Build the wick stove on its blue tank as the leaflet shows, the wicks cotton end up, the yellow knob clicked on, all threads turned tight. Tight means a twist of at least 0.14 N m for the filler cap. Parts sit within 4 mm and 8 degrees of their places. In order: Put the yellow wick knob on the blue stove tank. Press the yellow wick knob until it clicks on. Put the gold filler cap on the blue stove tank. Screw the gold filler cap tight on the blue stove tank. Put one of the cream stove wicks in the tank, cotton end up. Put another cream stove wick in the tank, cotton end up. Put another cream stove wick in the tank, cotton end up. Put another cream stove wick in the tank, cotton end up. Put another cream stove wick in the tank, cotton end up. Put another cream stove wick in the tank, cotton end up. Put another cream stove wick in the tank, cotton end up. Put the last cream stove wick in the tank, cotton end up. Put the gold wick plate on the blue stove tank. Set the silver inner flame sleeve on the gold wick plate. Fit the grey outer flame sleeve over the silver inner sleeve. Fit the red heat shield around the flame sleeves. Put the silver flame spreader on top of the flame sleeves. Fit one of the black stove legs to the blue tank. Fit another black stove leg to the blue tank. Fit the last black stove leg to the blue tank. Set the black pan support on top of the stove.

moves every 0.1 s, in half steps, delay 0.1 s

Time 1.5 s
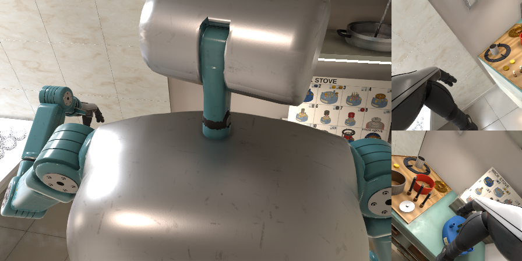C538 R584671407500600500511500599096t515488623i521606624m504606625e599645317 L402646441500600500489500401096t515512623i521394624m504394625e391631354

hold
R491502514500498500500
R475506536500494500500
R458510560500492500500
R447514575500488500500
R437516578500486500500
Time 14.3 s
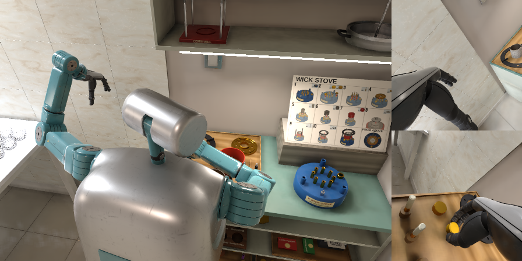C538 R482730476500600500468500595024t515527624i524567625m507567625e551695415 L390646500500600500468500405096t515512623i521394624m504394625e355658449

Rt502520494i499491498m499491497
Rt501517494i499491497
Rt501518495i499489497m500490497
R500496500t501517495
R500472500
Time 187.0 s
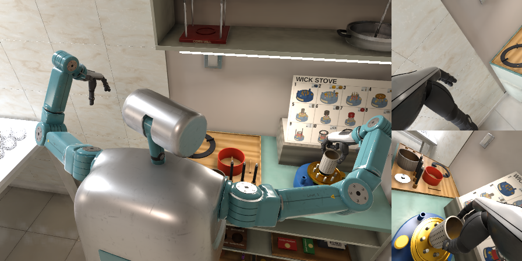C538 R625685442500600500445500584034t515512624i515578625m506545564e600655371 L390647500500600500468500405096t515512623i521394624m504394625e355658450

R501510504
R499512504
R499512502
R500510500
R501510498
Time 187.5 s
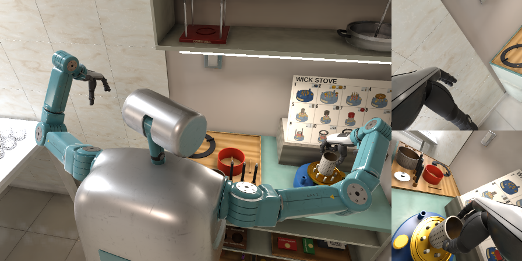C538 R625688443500600500445500584034t515512624i515578625m506545564e600656371 L390647500500600500468500405096t515512623i521394624m504394625e355658450

R501510498
R500510500
R500510500
R500512500
R500512500
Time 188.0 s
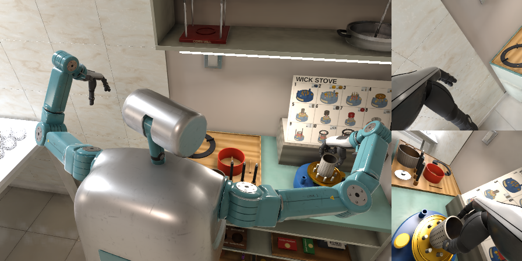C538 R625691443500600500445500584034t515512624i515578625m506545564e600657370 L390647500500600500468500405096t515512623i521394624m504394625e355658450

R500510500
hold
R500502500t502518498m500500499
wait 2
Rt501510499i500491499
R500500500t500501500i500499500m500500501
Rt500499500i500501500
R500496500t500498500i500501500
R500482500t500498500i500502500
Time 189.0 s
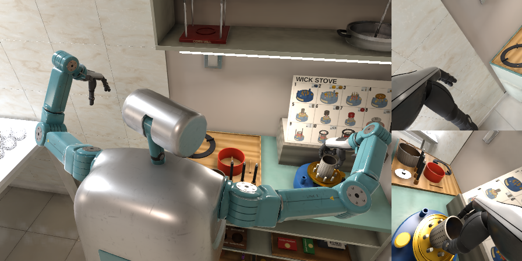C538 R625692443500600500445500584037t515511624i515580625m506545564e600658370 L390647500500600500468500405096t515512623i521394624m504394625e355658450

R500468500t500498500i500502500
R500462500t500493500i500509500m500499503
R500466500t500491500i500511500m500500506
R499480502t500493500m500500506
Rm500500506
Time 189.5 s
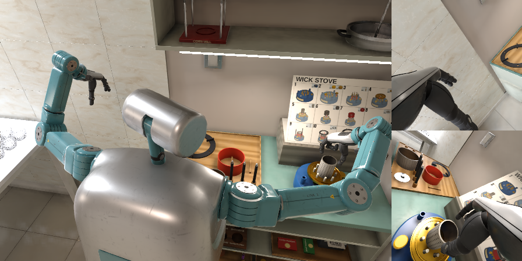C538 R625685443500600500445500584047t515504624i515588625m506544567e600656371 L390647500500600500468500405096t515512623i521394624m504394625e355658450

R500500500m500499505
hold
Ri500501500
Rt500496500i501507499m500501506
Rt500484497i502519494m498512524
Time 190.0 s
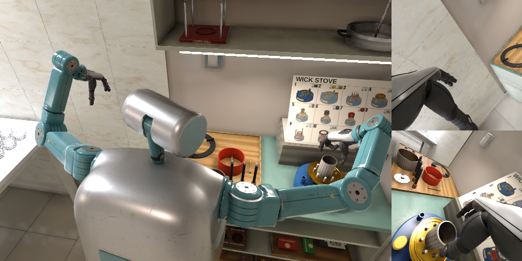C538 R625684443500600500445500584052t515501624i515592625m506543574e600655372 L390647500500600500468500405096t515512623i521394624m504394625e355658450

Rt499473491i504528488m497546540
Rt501470485i505527486m498577529
Rt499479486i504517489m500575508
Rt500489490i502511492m501546493
Rt501496495
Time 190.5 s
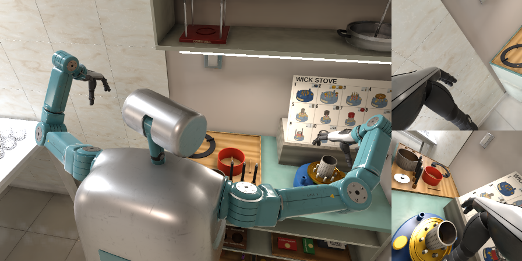C538 R625684443500600500445500584096t514466609i521627609m504626610e600655372 L390647500500600500468500405096t515512623i521394624m504394625e355658450

Rt501498498
R497496501t501503503i500497502m500498502
R483478500501496498500t500510509i500491508m500492508
R462462500501490498500t500512509i500488510m500488510
R433464498498484499500t500509507i500493506m500494505
